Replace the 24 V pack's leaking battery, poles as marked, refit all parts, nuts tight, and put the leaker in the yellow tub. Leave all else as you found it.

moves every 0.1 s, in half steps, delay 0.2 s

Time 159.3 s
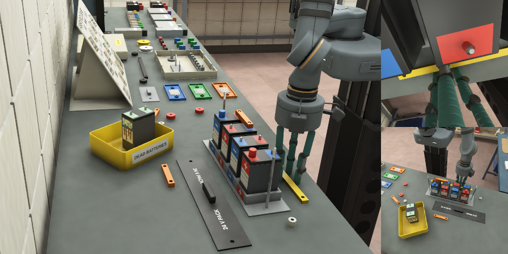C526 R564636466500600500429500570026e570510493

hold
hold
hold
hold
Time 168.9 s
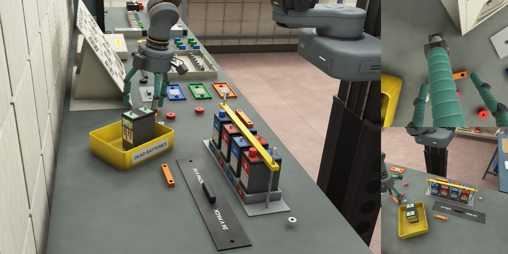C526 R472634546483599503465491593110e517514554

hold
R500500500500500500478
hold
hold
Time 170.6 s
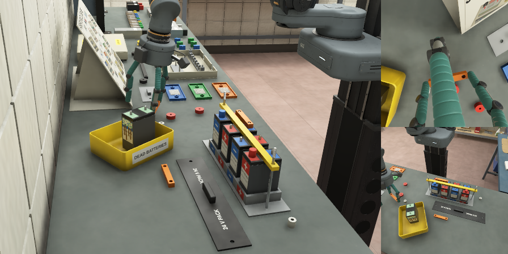C526 R474623543482598502462491592097e525504554

R552444427501490498500
R558454423501492498500
R560464417501492498500
R563472417500492497500
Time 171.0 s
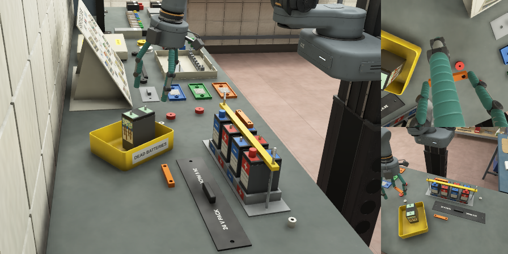C526 R484609530482598501455491589097e537495547

R561478416498490499500
R562482414500490500500
R563486417500490500500
R562486414498490499500
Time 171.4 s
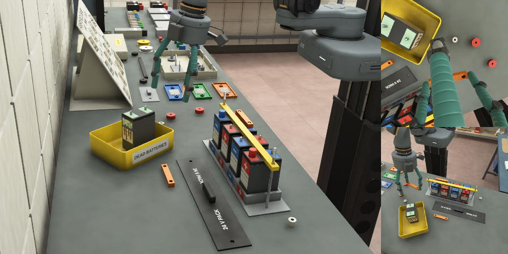C526 R498603512482598500449491586097e547491537

R562488414500490497500
R561488416501492498500
R562488414500492500500
R565488414500490500500
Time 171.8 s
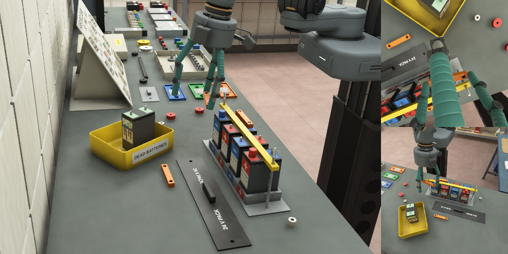C526 R513600493483599499443491582097e556491527

R565488414498490499500
R564488413498490499500
R561492416500490500500
R557500420499490502500
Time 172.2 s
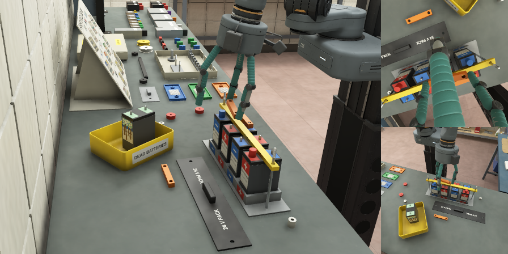C526 R527597474483599498438491578097e564492517

R548512436497492500500
R533524455498492499500
R518532474498492499500
R507534488498492499500
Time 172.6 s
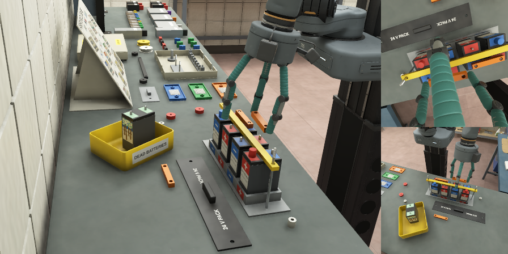C526 R539599459483598497433491573097e570495507

R502522497
R500508500
hold
hold
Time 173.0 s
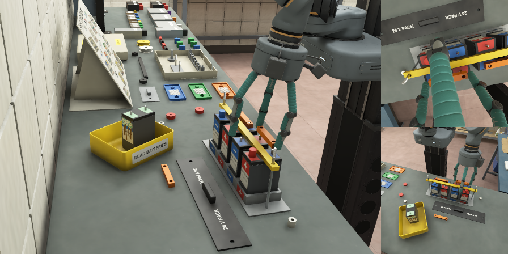C526 R541605456484599496430492571097e569497504

R500500500
R500502500
hold
R502502501
R500504503
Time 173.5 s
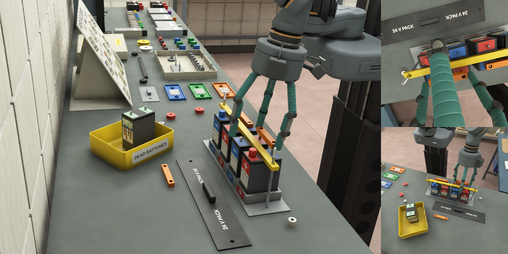C526 R541605456484599496430492571097e569497504

R499504502
R500506500
R500508500
R500508500
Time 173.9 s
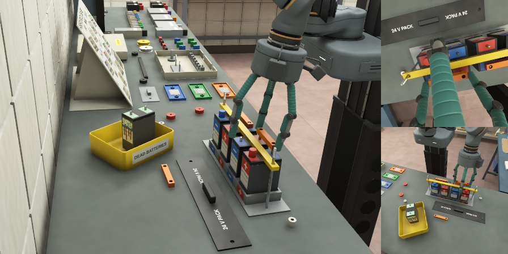C526 R541606456484599496430492570097e569498504

R500508500
hold
hold
hold
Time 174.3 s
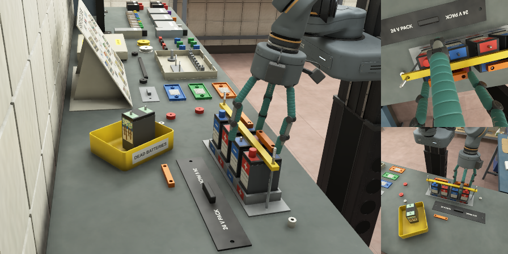C526 R541607456484599496430492571097e569498503

R500506500
R500512500502500501513
hold
R501502498
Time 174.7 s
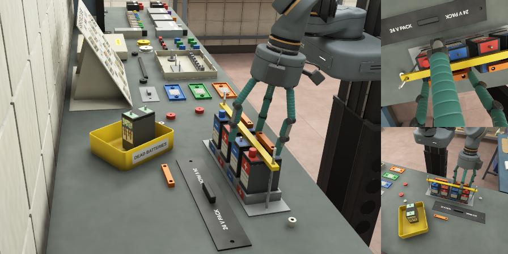C526 R541609457484599496430491571099e569499503

hold
hold
hold
R497480500
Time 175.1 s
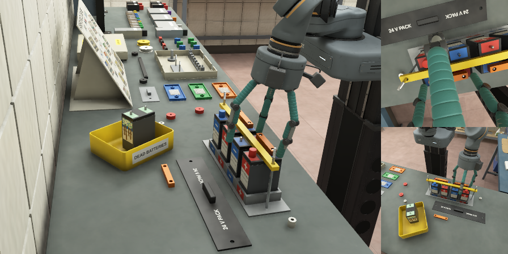C526 R541609456483599496430491570110e569499502

R492460501
R479456504
R463464504
R442480506
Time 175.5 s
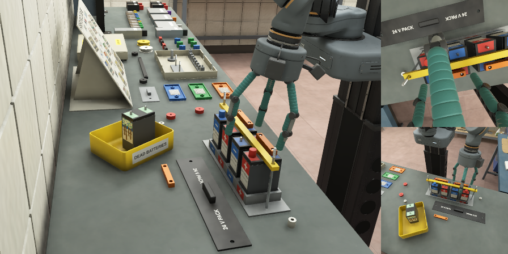C526 R539602457483598496430491570110e569497505

R423498508
R407516511
R402530512
R399540512
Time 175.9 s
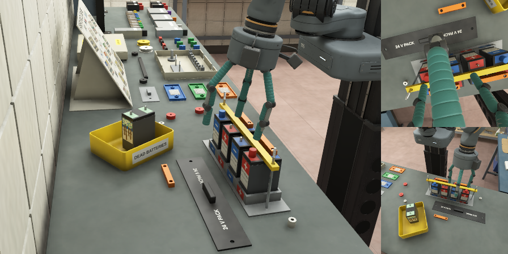C526 R523601458484599497430491570110e560500506

R403542510
R403546510
R407548508
R420554508
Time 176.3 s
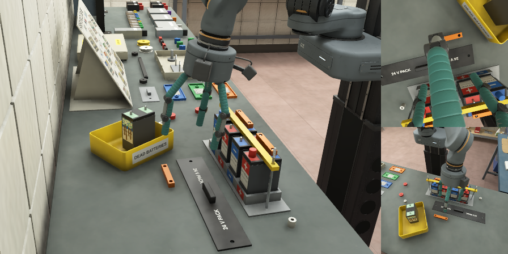C526 R501610460484599497430491570110e546512505

R437558506
R462556503
R483546499
R495526496
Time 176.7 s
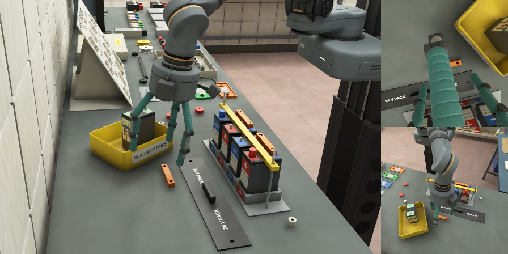C526 R487622462484599497430491571110e536526504

R500508497
hold
hold
R500512500
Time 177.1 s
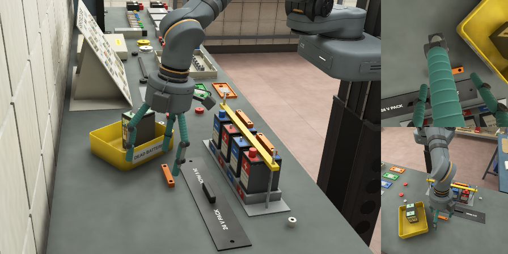C526 R487626462483599496430491570110e535529504

R500526500
R500532500
R500532500
R501526498
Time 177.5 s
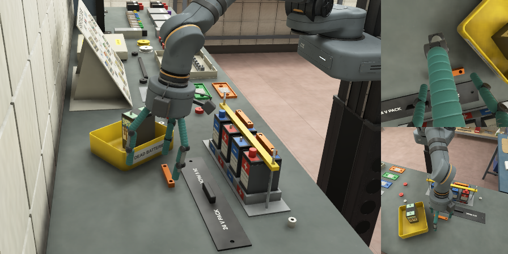C526 R487630462483599497430491570110e535531503

R501520498
R500510500
R500504500
hold
